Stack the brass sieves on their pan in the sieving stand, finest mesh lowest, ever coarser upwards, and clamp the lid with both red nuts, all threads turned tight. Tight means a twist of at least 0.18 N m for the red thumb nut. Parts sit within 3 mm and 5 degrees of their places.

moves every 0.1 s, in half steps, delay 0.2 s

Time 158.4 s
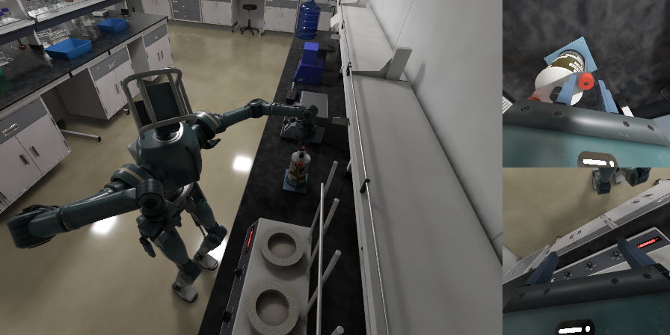C543 R443684359500600500545500589110e371644343 L579717521500600500563500578037e515679556

L499500502499384502500
L499502502500386500500
L500502500500384500500
L500500500500384500500e500494503
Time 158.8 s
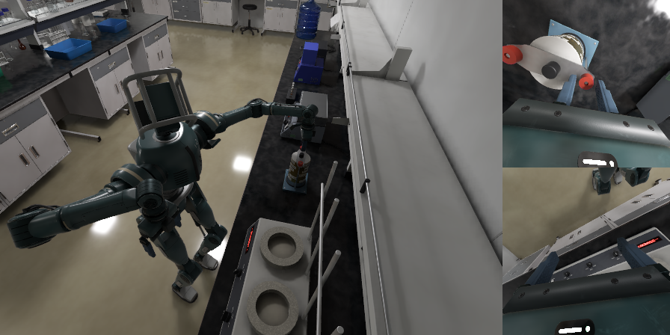C543 R443684359500600500545500589110e371644343 L578717522500600500486500599037e514680557

L500500500500386500500
L498498499498386499500
L498500499497386500500
L500500500497384500500
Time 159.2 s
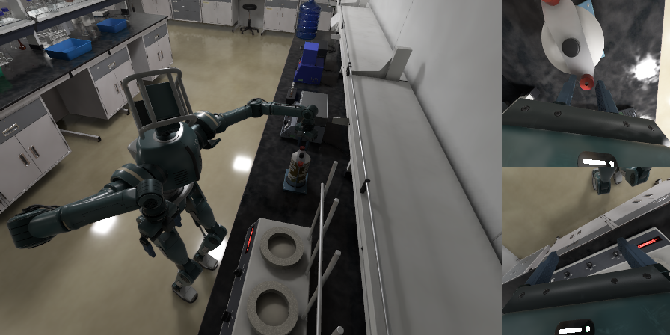C543 R443684359500600500545500589110e371644343 L578717522500600500417500556037e514679557

L500500500500386500500
L498500499500386500500
L498502499500384500500
L500504500500392500500e498498503
